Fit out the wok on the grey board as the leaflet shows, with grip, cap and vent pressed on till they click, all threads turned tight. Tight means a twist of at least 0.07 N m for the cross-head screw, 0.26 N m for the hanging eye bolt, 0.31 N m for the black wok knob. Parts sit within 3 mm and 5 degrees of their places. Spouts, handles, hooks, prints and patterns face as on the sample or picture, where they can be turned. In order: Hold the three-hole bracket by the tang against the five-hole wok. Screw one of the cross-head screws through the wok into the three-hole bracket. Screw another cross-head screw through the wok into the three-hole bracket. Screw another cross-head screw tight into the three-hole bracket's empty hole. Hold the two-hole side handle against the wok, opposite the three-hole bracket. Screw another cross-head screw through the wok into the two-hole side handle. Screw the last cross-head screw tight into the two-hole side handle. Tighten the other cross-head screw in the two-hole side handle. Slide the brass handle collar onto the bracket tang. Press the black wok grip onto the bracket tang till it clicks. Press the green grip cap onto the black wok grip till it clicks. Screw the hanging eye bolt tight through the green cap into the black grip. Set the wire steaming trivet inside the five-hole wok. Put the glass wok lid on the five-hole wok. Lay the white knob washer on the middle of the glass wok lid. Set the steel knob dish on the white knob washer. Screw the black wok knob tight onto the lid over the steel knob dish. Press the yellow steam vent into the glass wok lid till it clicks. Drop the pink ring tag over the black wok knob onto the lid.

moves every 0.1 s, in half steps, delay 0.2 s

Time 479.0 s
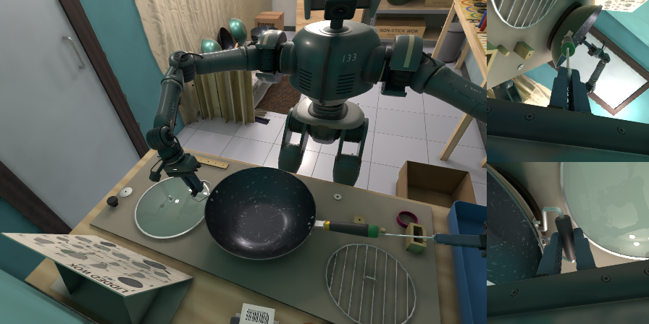C544 R445666387531594487413534537017e438595466 L593647322411530533461411476004e656613375

L466510514
L462512518
L457512519
L453514523
L449514524
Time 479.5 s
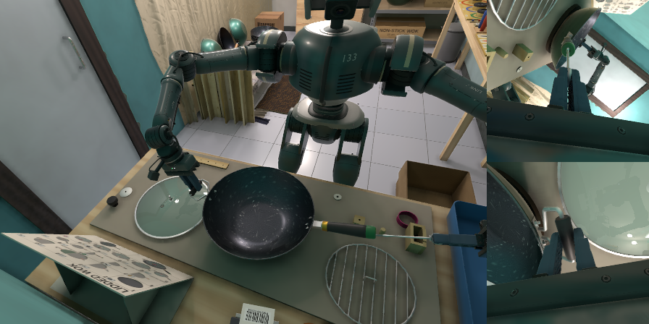C544 R444666387530595487413532538017e438594466 L592648322410530531462411476004e657613376

L445516526
L440516529
L436516531
L432518532
L428520534
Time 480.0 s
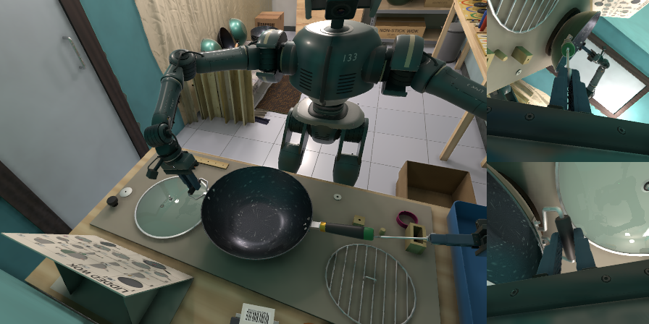C544 R443665388528595487413531538017e438594466 L591648322409531529462411476004e659613377

R496506498500500498500 L494502497500500500500
L496500498
R498508498500500498500
hold
hold
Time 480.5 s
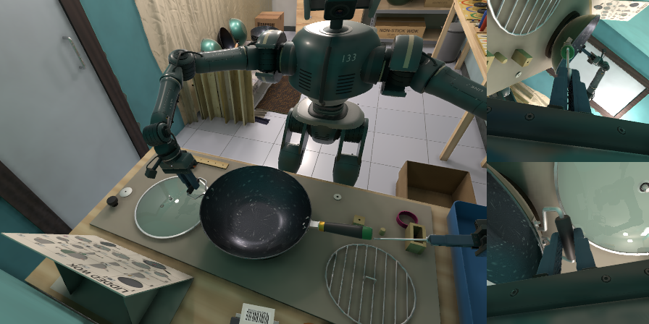C544 R442664388529595488413532538017e438594467 L590649322409532528461411476004e659613377

hold
R500508500 L502496500502504502500
R502510498 L508494499504506502500
R504512498 L515492496504506502500
R504510498500502498500 L519492492504506502500
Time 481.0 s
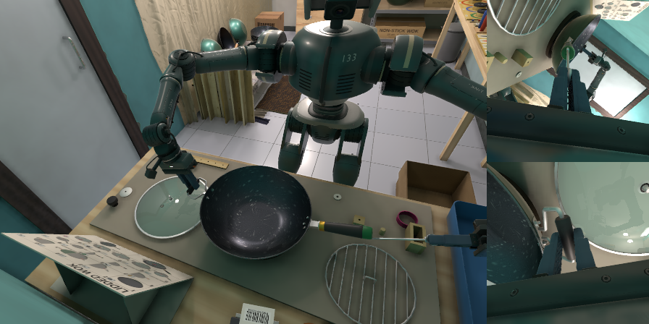C544 R442664388528595488413531538017e438594467 L590649322410532528461411476004e659613377

R504510498 L519492492504506502500
R506510497 L519492492504506502500
R506508497 L515492496504506504500
R506508497 L510494497504508504500
R508508497500500500500
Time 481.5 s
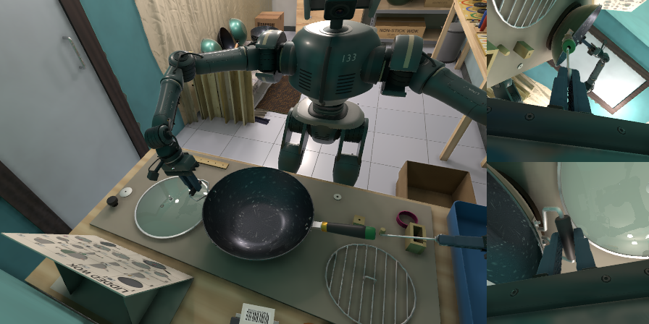C544 R444666387530594487414533538017e438594466 L595647320411529535462411475004e654614374

R508508497 L502500500502504500500
hold
L500502500500502500500
hold
hold
